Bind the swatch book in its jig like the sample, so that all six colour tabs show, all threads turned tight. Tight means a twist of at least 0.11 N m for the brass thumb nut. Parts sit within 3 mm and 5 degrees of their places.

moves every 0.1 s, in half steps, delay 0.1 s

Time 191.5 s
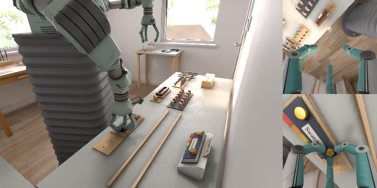C525 R475606393500600500507500400025t500480632i518510633m482511633e465499343 L509525519500600500429500430075t500546646i539477646m461477646e476463581

R497498500500364500500e506498506
R497498500500364500500e503500503
R499498499500364500500e500500500
R497498500501364501500e499502499
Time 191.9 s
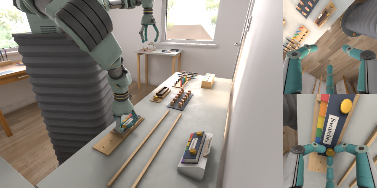C525 R475606393500600500577500436025t500480632i518510633m482511633e466498344 L508524519500600500429500430075t500546646i539477646m461477646e476463581

R499498499501364501500e501500501
R499498501501364501500e504500504
R499498499500364500500e504498504
R499498501500364500500e513492510
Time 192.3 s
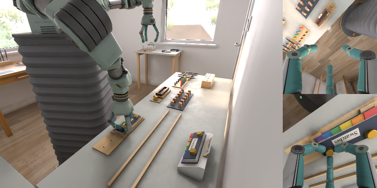C525 R475606393499600500599501511025t500480632i518510633m482511633e466498343 L508525519500600500429500430075t500546646i539477646m461477646e476463581

R497496500500362500500
R499498501500370500500
R499496499500394500500
R499498499500426500500
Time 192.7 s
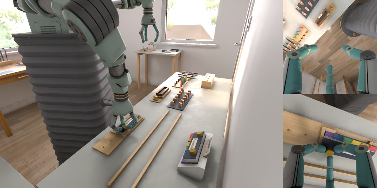C525 R475606393500600500562500578025t500480632i518510633m482511633e469495346 L508525519500600500429500430075t500546646i539477646m461477646e476463581

R499498499500460500500
hold
hold
hold
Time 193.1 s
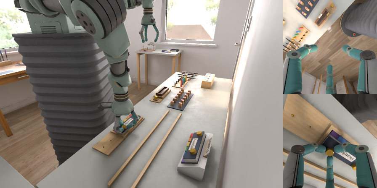C525 R475606393500600500541500591025t500480632i518510633m482511633e473492350 L508525519500600500429500430075t500546646i539477646m461477646e476463581

hold
R497498500500504500500t500505501i495497500m504497500
R500498500500508500500
R500498500500524500500m504497500
R500498500500544500500t500499500m505497500
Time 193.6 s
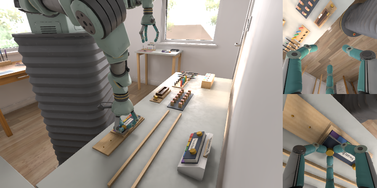C525 R475606393500600500543500590019t500483633i515509633m485509633e473492350 L508525519500600500429500430075t500546646i539477646m461477646e476463581

R497500500501580499500t500501498i497499498m502499498
R497500500501610499500t500504497i494497496m504497497
R494500500500632500500t500506496i493497495m504497496
R496500501500640500500t500505497
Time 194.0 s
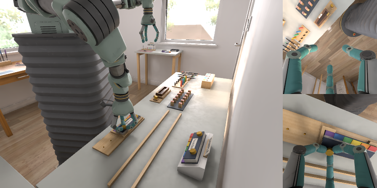C525 R475606393500600500574500567017t500483633i514508633m487508632e468496345 L509525519500600500429500430075t500546646i539477646m461477646e476463581

R497498500500642500500t500505497i494496496m505497496
R497498500500642500500t500505497i494495496m506496496
R497498500500642500500t500506497i493495495m507495495
R496498501499642499500
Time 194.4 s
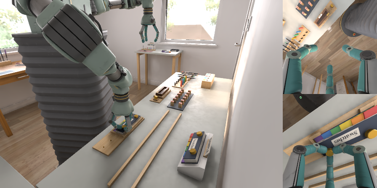C525 R475606393500600500599501490015t500484632i513508632m487508632e459504340 L508525519500600500429500430075t500546646i539477646m461477646e476463581

R497498503499642499500
R497498503499642499500
R497498503500642500500
R499498501500642500500
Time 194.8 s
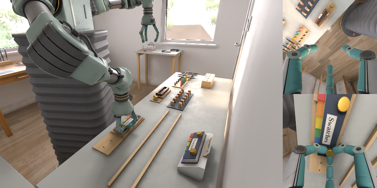C525 R475606393500600500558500419015t500484632i513508632m487508632e451511337 L508525519500600500429500430075t500546646i539477646m461477646e476463581

R499498501500642500500
R499498501499642499500i494494495
R499498501499642499500
R499498501499642499500
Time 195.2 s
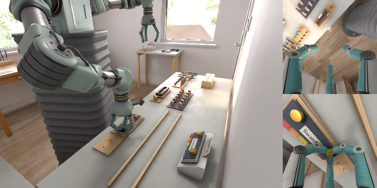C525 R475606393499600500478500402015t500484632i513508632m487508632e444518337 L508525519500600500429500430075t500546646i539477646m461477646e476463581

R499498501500642500500
R499498501500644500500
R499498501499644501500
R499498501497642500500
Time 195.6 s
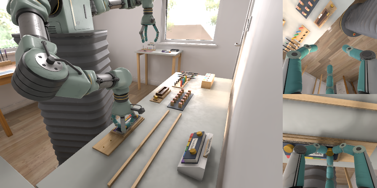C525 R475606393500600501413500452015t500484632i514508632m487508632e438525337 L508525519500600500429500430075t500546646i539477646m461477646e476463581

R499498501497642500500e474534514
R499498501499642499500e483522511
R497498500500642500500e493510504
R497498500500642500500e500504503
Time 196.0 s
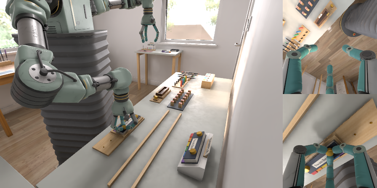C525 R475606393500600500406500533015t500484632i514508632m488508632e433531339 L508525519500600500429500430075t500546646i539477646m461477646e476463581

R497498500499644501500e503502503
R497498500499644501500m505495496e503502503
R497498500500644500500e503500503
R497498500500642500500e503500500
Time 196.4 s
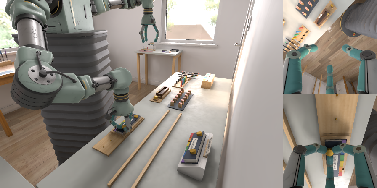C525 R475606393500600500462500593015t500484632i514507632m488508632e432531340 L509525519500600500429500430075t500546646i539477646m461477646e476463581

R497498500500642500500e503500500
R497498500499638501500e504500501
R497498500499618501500e503500503
R497498500500590500500e503500503
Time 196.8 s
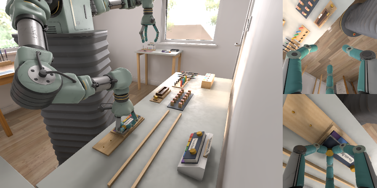C525 R475606393500600500544500590015t500484632i514507632m487507632e432531339 L508525519500600500429500430075t500546646i539477646m461477646e476463581

R496498501500552500500
R496498501500524500500
hold
hold
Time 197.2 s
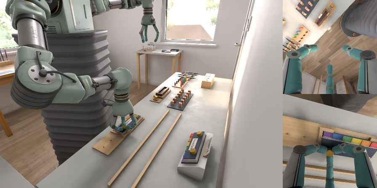C525 R475606393500600500576500565015t500484632i513508632m487507632e432531339 L508525519500600500429500430075t500546646i539477646m461477646e476463581

hold
R496496501t500503498i497497498m503497498
R496496501500494500500t500501500i499500500m501500500
R497496500500476500500t500498500i501501500m499501500
R497496500501450499500t500497500i503501500m498501500
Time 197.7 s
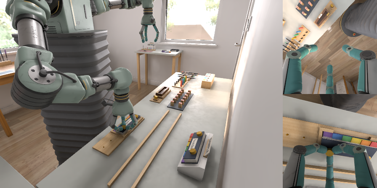C525 R475606393499600500576500565016t500483632i514508632m487508632e432531339 L508525519500600500429500430075t500546646i539477646m461477646e476463581

R497496500501412499500t500497499i503501499m498501499
R497496500501380499500t500498500
R500496500501360499500t500499500e541460490
R500498500500352500500
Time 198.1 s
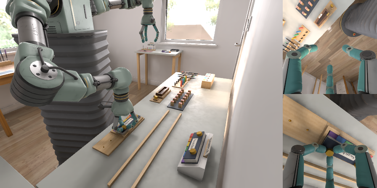C525 R475606393500600500542500591022t500480632i516509632m484509632e435528338 L508525519500600500429500430075t500546646i539477646m461477646e476463581

R500498500500350500500m499501500
R499498499500350500500i501500501m499501501
R499496499501350499500e542458498
R497496500501350499500i501501501m499500501
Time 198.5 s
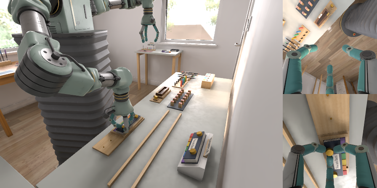C525 R475606393500600500456500590023t500480632i517510632m483510632e442521337 L509525519500600500429500430075t500546646i539477646m461477646e476463581

R499496499500350500500
R497498500500350500500
R500498500500350500500e547458510
R500498500501350501500
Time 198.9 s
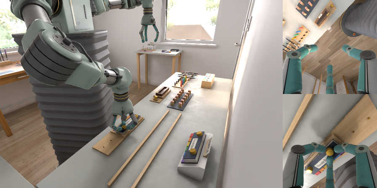C525 R475606393500600500403500523024t500480632i517510632m483510633e449514337 L508525519500600500429500430075t500546646i539477646m461477646e476463581

R500498500501348501500
R499498499500348500500e548456517
R497498500500350500500
R497496500500350500500e554452526
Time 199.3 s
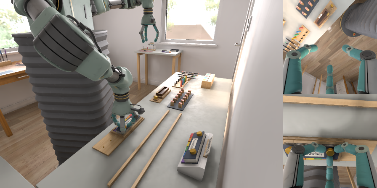C525 R475606393500600500422500438024t500480632i517510632m483510633e457507339 L508525519500600500429500430075t500546646i539477646m461477646e476463581

R497496500501350501500
R499496499501350501500e560446539
R499498499500352500500e551454534
R499498499500354500500e534472526
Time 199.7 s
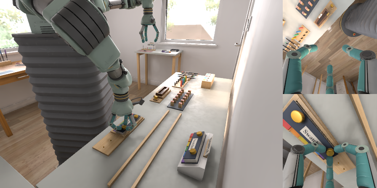C525 R475606393500600500499500400024t500480632i517510632m483510633e465498343 L508525519500600500429500430075t500546646i539477646m461477646e476463581

R497498500500356500500e515488513
R497498500501358501500e503498503
R497498500501358501500e500500500
R499498499501358501500e500500500
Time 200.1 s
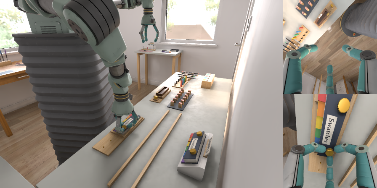C525 R475606393500600500575500434024t500480632i517510632m483510633e470495346 L508525519500600500429500430075t500546646i539477646m461477646e476463581

R499498499500356500500e503500503
R499498499500356500500e507498507
R497496500500370500500e506498506
R497496500500396500500e501500501
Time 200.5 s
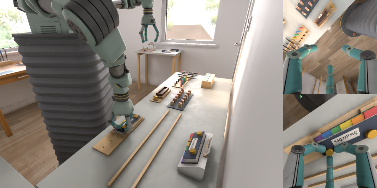C525 R475606393500600500599500512024t500480632i517510632m483510633e470495346 L508525519500600500429500430075t500546646i539477646m461477646e476463581

R497498500500432500500
R497498500500464500500
hold
hold
